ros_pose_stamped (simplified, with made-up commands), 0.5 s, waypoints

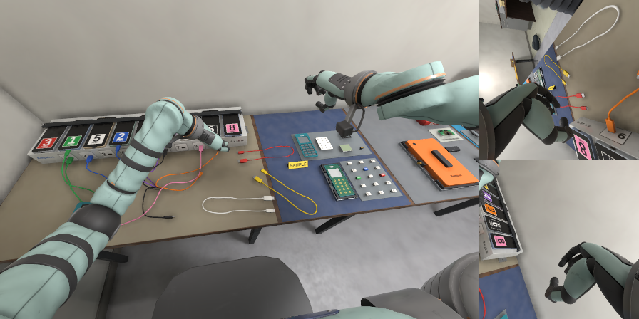R 499 -262 1064, 48 -8 -88, 82 41 41, 13, tips 14 21 91, 15 58 91, 5 36 62. L 534 -12 895, 61 -26 -74, 59 78 21, 12, tips 14 -22 91, 14 -57 92, 5 -37 63. Base. Head -9 46. Camera 152 -14 1329, 57 -10 -82, -15 -99 2
right_pose: {position: {x: 0.4992, y: -0.2620, z: 1.0644}, orientation: {x: 0.535, y: 0.807, z: 0.103, w: 0.227}}
right_gripper: {position: 0.0134}
right_thumb: {thumb_x: 0.0139, thumb_y: 0.0211, thumb_z: 0.0906}
right_index: {index_x: 0.0146, index_y: 0.0578, index_z: 0.0912}
right_middle: {middle_x: 0.0054, middle_y: 0.0364, middle_z: 0.0618}
left_pose: {position: {x: 0.5335, y: -0.0116, z: 0.8951}, orientation: {x: 0.333, y: 0.873, z: -0.014, w: 0.357}}
left_gripper: {position: 0.0124}
left_thumb: {thumb_x: 0.0139, thumb_y: -0.0217, thumb_z: 0.0907}
left_index: {index_x: 0.0145, index_y: -0.0568, index_z: 0.0917}
left_middle: {middle_x: 0.0054, middle_y: -0.0366, middle_z: 0.0626}
base: {forward: 0.0000, left: 0.0000, turn_left: 0.000}
head: {pan: -0.149, tilt: 0.798}

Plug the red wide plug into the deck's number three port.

right_pose: {position: {x: 0.4997, y: -0.2612, z: 1.0644}, orientation: {x: 0.535, y: 0.807, z: 0.103, w: 0.227}}
right_gripper: {position: 0.0139}
right_thumb: {thumb_x: 0.0138, thumb_y: 0.0207, thumb_z: 0.0911}
right_index: {index_x: 0.0146, index_y: 0.0579, index_z: 0.0912}
right_middle: {middle_x: 0.0054, middle_y: 0.0364, middle_z: 0.0619}
left_pose: {position: {x: 0.5329, y: -0.0268, z: 0.8878}, orientation: {x: 0.128, y: 0.946, z: 0.056, w: 0.291}}
left_gripper: {position: 0.0122}
left_thumb: {thumb_x: 0.0140, thumb_y: -0.0220, thumb_z: 0.0908}
left_index: {index_x: 0.0136, index_y: -0.0572, index_z: 0.0913}
left_middle: {middle_x: 0.0054, middle_y: -0.0366, middle_z: 0.0627}
base: {forward: 0.0000, left: 0.0001, turn_left: 0.000}
